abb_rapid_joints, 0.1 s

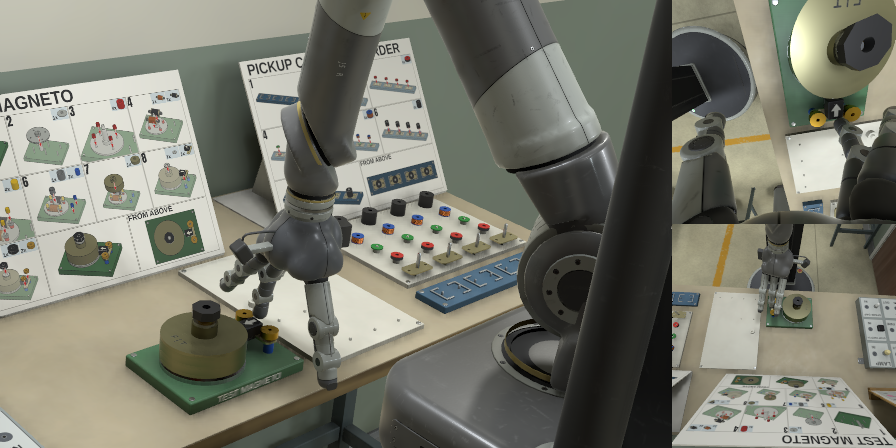R joints -28 29 -35 131 29 31 -31, 465 -29 65, 4 -1 -100, 97 -22 4, 152, tips 0 -93 176, 30 125 157, 0 82 181, -30 124 157. Torso joints 788. Camera -412 871 778, 62 -68 -40, -70 -71 11
MoveAbsJ [-27.7,28.9,-34.7,131.0,28.6,31.1,-31.3], vmax, fine, tool0;
g_MoveTo 151.9;
Set_thumb [0.0,-93.1,175.9];
Set_index [30.3,124.6,157.0];
Set_middle [0.0,82.1,180.7];
Set_ring [-30.3,124.3,157.1];
Set_torso [788.4];

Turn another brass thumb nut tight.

MoveAbsJ [-31.3,30.9,-34.4,128.8,29.0,32.1,-27.9], vmax, fine, tool0;
g_MoveTo 152.3;
Set_thumb [0.0,-92.3,176.3];
Set_index [30.3,125.0,157.2];
Set_middle [0.0,89.4,178.4];
Set_ring [-30.3,123.7,157.8];
